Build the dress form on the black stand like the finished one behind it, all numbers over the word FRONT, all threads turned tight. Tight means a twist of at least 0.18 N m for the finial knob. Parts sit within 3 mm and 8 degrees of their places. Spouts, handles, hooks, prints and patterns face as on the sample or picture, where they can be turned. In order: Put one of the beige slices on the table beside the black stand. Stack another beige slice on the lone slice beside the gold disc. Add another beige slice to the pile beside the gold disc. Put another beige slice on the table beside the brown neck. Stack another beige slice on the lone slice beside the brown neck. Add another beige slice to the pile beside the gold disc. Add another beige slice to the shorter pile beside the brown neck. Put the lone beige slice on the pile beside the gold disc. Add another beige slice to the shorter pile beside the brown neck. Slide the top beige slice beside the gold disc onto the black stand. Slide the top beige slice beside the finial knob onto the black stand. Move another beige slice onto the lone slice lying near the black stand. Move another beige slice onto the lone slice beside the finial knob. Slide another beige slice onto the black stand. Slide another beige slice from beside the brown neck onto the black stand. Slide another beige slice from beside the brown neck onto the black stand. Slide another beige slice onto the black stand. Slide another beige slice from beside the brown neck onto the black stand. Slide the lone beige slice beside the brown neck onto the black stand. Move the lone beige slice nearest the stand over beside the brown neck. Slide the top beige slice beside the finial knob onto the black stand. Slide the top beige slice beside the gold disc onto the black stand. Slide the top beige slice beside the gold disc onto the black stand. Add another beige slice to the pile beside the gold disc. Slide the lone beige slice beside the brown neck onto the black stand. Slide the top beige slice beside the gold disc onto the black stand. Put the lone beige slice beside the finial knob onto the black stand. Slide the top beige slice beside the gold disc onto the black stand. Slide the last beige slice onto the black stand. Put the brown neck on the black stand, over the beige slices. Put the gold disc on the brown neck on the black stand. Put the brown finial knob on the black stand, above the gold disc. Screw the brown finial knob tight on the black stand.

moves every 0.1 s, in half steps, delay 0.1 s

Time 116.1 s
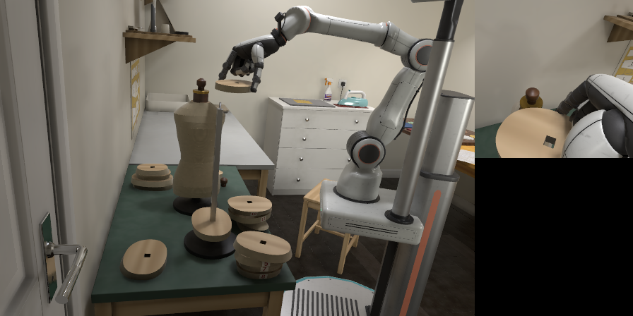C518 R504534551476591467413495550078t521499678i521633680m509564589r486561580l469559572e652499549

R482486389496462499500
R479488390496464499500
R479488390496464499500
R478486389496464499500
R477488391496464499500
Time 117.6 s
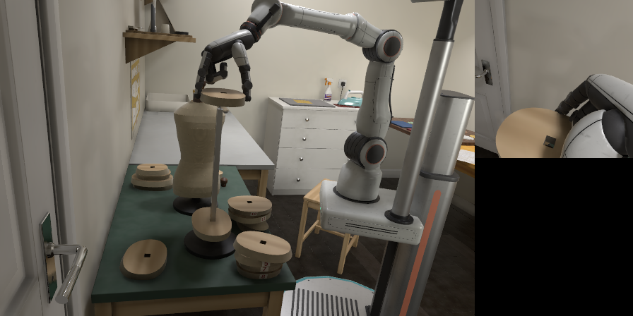C518 R494534488507591459402499483078t522499678i521633680m509564589r486561580l469559572e621494551

R489502500
R491510501
R497516501
R501520503
R501518503
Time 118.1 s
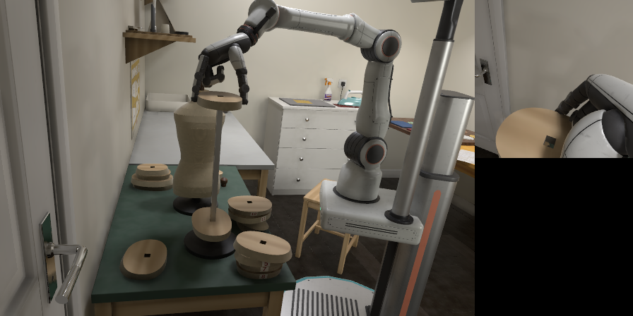C518 R492537488507591459402500483078t522499678i521633680m509564589r486561580l469559572e619495551

R501516503
R504516501
R504526501
R501540503
R501570503
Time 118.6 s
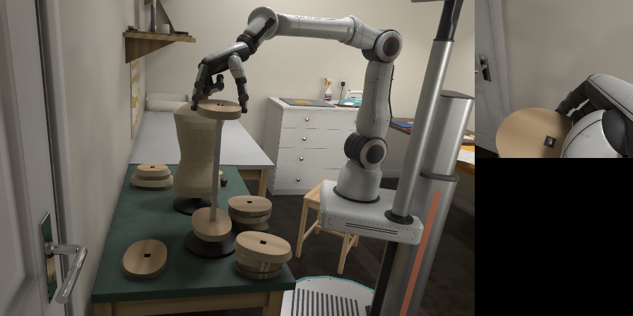C518 R492544488507591459402499483078t522499678i521633680m509564589r486561580l469559572e620495551

R501594503
R501606503
R501606503
R501606503499500502500
R501606503
